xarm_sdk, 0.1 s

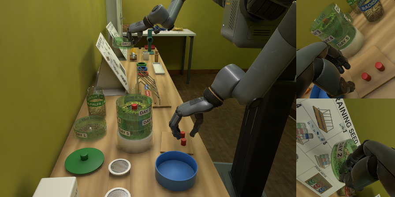R 576 -223 1044, 24 -46 -85, 97 18 17, 0, tips 17 39 123, 24 52 124, 6 51 123, -13 54 121. L 312 390 877, 6 6 -100, -100 2 -6, 29, tips 17 -24 124, 26 -69 125, 6 -70 125, -15 -70 121. Base. Camera 384 983 1273, 8 -90 -43, -100 -9 1
right.set_servo_cartesian([576.2, -222.7, 1044.0, 168.6, 29.3, 94.7])
right.set_gripper_position(0)
right.move_thumb(16.7, 38.9, 122.6)
right.move_index(23.9, 51.6, 124.4)
right.move_middle(5.6, 50.7, 123.5)
right.move_ring(-13.2, 53.6, 120.5)
left.set_servo_cartesian([312.1, 390.4, 876.6, -176.8, 3.4, -90.8])
left.set_gripper_position(255)
left.move_thumb(16.7, -24.2, 123.6)
left.move_index(25.6, -69.4, 124.8)
left.move_middle(5.6, -69.7, 124.7)
left.move_ring(-14.6, -69.6, 120.9)
base.move(0.0, 0.0, 0.0)

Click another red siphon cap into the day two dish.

right.set_servo_cartesian([564.0, -170.5, 1043.7, 168.6, 29.3, 100.2])
right.set_gripper_position(5)
right.move_thumb(21.9, 75.0, 102.7)
right.move_index(21.9, 28.5, 112.2)
right.move_middle(5.6, 43.7, 119.5)
right.move_ring(-12.2, 46.8, 117.5)
left.set_servo_cartesian([310.0, 390.5, 871.0, -177.0, 3.5, -90.8])
left.set_gripper_position(253)
left.move_thumb(16.9, -24.2, 123.4)
left.move_index(25.6, -69.3, 124.7)
left.move_middle(5.6, -68.9, 124.7)
left.move_ring(-14.7, -69.2, 120.9)
